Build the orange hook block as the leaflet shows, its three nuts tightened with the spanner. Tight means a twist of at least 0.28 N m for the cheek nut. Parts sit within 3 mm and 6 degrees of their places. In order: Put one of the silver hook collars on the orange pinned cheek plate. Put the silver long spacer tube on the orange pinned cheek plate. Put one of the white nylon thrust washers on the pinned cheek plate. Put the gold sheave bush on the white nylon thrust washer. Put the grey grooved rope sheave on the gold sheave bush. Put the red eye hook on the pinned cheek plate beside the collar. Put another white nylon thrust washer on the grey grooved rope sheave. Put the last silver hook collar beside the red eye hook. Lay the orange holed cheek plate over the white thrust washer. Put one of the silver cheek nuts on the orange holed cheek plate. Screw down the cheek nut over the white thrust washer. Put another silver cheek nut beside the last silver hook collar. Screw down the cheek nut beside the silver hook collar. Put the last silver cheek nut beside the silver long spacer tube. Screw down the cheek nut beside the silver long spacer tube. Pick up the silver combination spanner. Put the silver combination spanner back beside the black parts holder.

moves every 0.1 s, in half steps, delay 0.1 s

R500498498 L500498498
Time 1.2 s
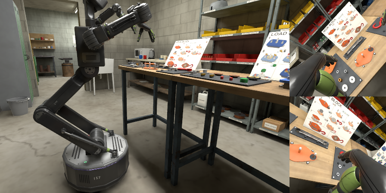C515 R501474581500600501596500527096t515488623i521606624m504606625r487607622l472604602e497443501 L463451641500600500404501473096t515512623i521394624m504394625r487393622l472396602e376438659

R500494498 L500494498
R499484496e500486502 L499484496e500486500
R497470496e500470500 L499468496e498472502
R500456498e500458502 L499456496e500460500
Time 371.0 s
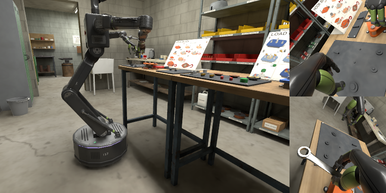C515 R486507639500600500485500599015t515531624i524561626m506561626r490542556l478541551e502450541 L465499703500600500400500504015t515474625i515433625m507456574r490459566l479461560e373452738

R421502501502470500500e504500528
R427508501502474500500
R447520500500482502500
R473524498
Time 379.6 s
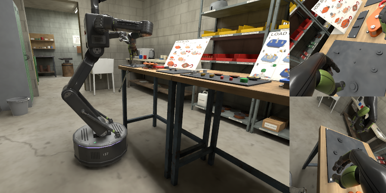C515 R468512646500600500498500600006t515537624i524557625m506557625r490540566l479539559e503457553 L465499703500600500400500504015t515474625i515433625m507456574r490459566l479461560e373451738

hold
hold
hold
B498500500
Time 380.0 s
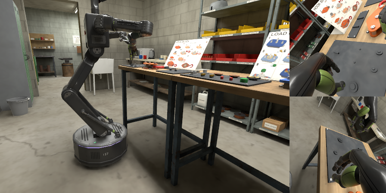C515 R469512646500600500498500600004t515537625i524556625m506556625r490540566l479539560e503457553 L465499703500600500400500504015t515474625i515433625m507456574r490459566l479461560e373451738

B489500500
B476500500
B463500500
B452500501
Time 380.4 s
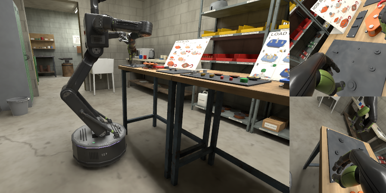C515 R466512644499600500499500600004t515537625i524556625m506556625r490540566l479539560e499457551 L462499702500600499400500504015t515474625i515433625m507456574r490459566l479461560e368451736

B444500501
B439500501
B437500500
B437500500
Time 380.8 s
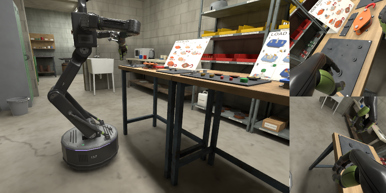C515 R442511634500600500498500600004t515537625i524556625m506556625r490540566l479539560e478457542 L439498692501600500400501504015t515474625i515433625m507456574r490459566l479461560e347451726

B441500500
B448500501
B456500501
B467500500
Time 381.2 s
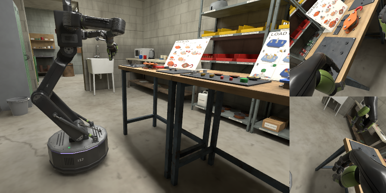C515 R419512624500600500498500600004t515537625i524556625m506556625r490540566l479539560e455457532 L416498682501600500400501504015t515474625i515433625m507456574r490459566l479461560e324452716

B480500500
hold
hold
hold
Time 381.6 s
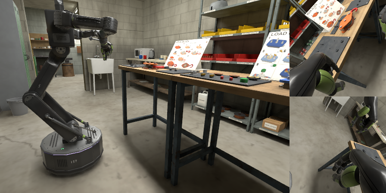C515 R410511620501600500498500600004t515537625i524556625m506556625r490540566l479539560e446457528 L406498678501600500400501504015t515474625i515433625m507456574r490459566l479461560e315452712

hold
hold
hold
hold
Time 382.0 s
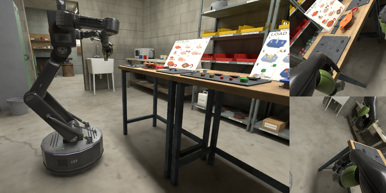C515 R412512621500600500498500600004t515537625i524556625m506556625r490540566l479539560e446457528 L408499678500600499400500504015t515474625i515433625m507456574r490459566l479461560e315451713

hold
hold
hold
Li500499501
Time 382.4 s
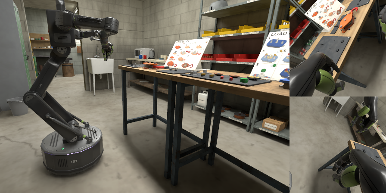C515 R411512621500600500498500600004t515537625i524556625m506556625r490540566l479539560e446457528 L408499678500600500400500504015t515474625i515433625m507456574r490459566l479461560e315451713

Lt500506501i500492502m499500506
Lt500518502i500480502m498497524
Lt500530500i503471500m498468546
Lt500531497i506474498m499445544
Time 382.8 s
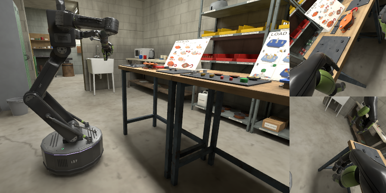C515 R411512621500600500498500600004t515537625i524556625m506556625r490540566l479539560e446457528 L408499678500600500400500504025t515480626i515424627m505457582r490459566l479461560e315451713

Lt500522497i504482497m501447526
Li505491498m501465506
Lm501484500
hold
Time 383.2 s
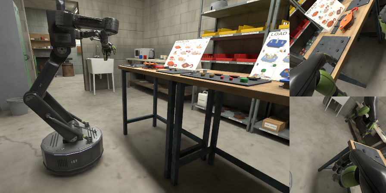C515 R411512621500600500498500600004t515537625i524556625m506556625r490540566l479539560e446457528 L408499678500600500400500504096t515511623i521396625m506401626r490459566l479461560e315451713

R503496493500502500500t500492500i500508500m500509500 L497504496t500493502i501508501m500509500
R517490481500506500500t500484500i500516500m500516500 L492522489498504500500t500484501i501512500
R535484464500512500500 L489548481496508501500t500485501m500510499
R553478446500520500500 L484574472494514501500t500490499i500505498m500511499
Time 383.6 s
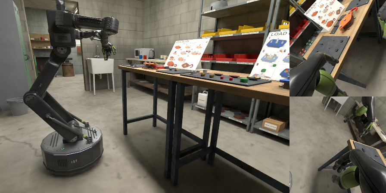C515 R413511620500600500500500600018t515531625i524563625m506564625r490540566l479539560e446456526 L407501678500600499400500505088t515505625i523403627m506402626r490459566l479461560e315452713

R567474432500526500500 L479592467490520499500t500491499i500508499m500512499
R570472427500528500500 L477600465488522502500t500487500i500513500m500512500
R568474425500528500500 L478600463488524502500t500493500i500513500m500511500
R565478422498526500500e465480416 L480598459486528502500t500495500i500506500m500505500
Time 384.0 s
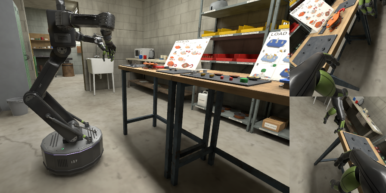C515 R426506607500600501517500598036t515521624i524572625m506572625r490540566l479539560e443453508 L403520671499600493402500518060t515490624i524415625m506416625r490459566l479461560e314457712

R563480420498526500500e461476417 L481594452486530504500t500497500i500504500m500504500
R563482418500526498500 L482590446486530504500e542536496
R558486415500526498500 L481588438485532506500r500500499
R556486413498528500500 L482580432485532506500t500500501r500501500
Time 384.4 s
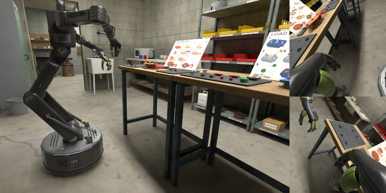C515 R440502590500600500537500593036t515521624i524572625m506572625r490540566l479539560e434449490 L399541661493598484408500539047t515485624i524423625m506422625r490459566l479461560e320464711

R553492409498528500500 L483578426487534508500t500497500i500502500m500502500r500500499
R551494410500526500500 L486570421487534508500t500499500i500500501m501500500r499500500
R548494412500526500500 L485566415487532508500i500499500
R543494421498524500500 L485560409489532510500i500499500
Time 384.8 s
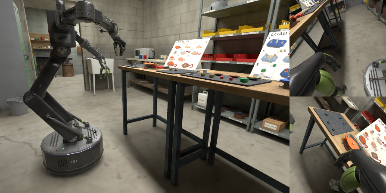C515 R452500571500600501555500584036t515521624i524572625m506572625r490540566l479539560e421448475 L396558646482596476420500561044t515483625i524424625m506424625r490460566l479461560e332475708

R536494432498520500500 L485556409491532509500
R529496447498516498500 L482554408491530509500
R519496465500512498500 L476550408491526509500e555552447
R508496483 L466546408493524509500
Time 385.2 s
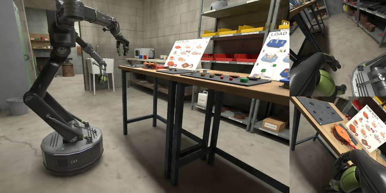C515 R460499556500600500567500574036t515521625i524572625m506572625r490540566l479539560e412448468 L392571626469592475437500577045t515483624i524423625m507423625r490460566l479461560e344489698

L458542409493522509500
L446538411495520507500
L440530420497516505500
L435520433e508522471
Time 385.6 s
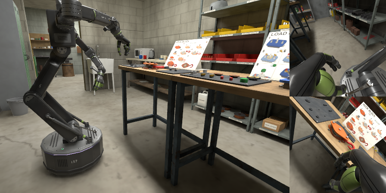C515 R462499553500600501569500573036t515521624i524572625m506572625r490540566l479539560e411448467 L383581606458588477451500587045t515483624i524423625m507423625r490460566l479461560e353499686

L441510446e504514483
L452506461e499510490
L464504473
L482500487
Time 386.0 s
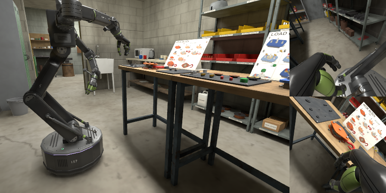C515 R461499553500600500569500573036t515521624i524572625m506572625r490540566l479539560e411448467 L371585593457587478454500589045t515483624i524423625m507423625r490460566l479461560e353503682

hold
R498498500
hold
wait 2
R496498503 L499498504
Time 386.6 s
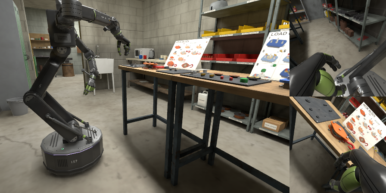C515 R462499553500600500569500573036t515521624i524572625m506572625r490540566l479539560e411448467 L369585592457587478454500589045t515483624i524423625m507423625r490460566l479461560e353504681

R495496505 L497500505
hold
hold
R498498500
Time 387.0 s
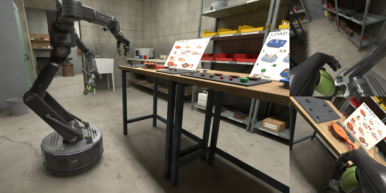C515 R461499554500600500569500573036t515521625i524572625m506572625r490540566l479539560e411448467 L369585592457587478454500589045t515483624i524423625m507423625r490460566l479461560e353504681

hold
R498500500 L498500502
R498506500e502506502 L498506502e502508500
R498516502e502518502 L498518500e502520500
R496526503e502530502 L498528500e502530500
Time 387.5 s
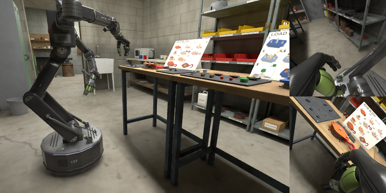C515 R461500554500600500569500573036t515521624i524572625m506572625r490540566l479539560e411448467 L369586592457587478454500589045t515483624i524423625m507423625r490460566l479461560e353504681

R496534501e500538500 L500536500e502538500
R498542500e500544500 L500544500e500544498
R498550500e500546500 L498550500e497550494
R498550500e502544500 L498548500e497546496
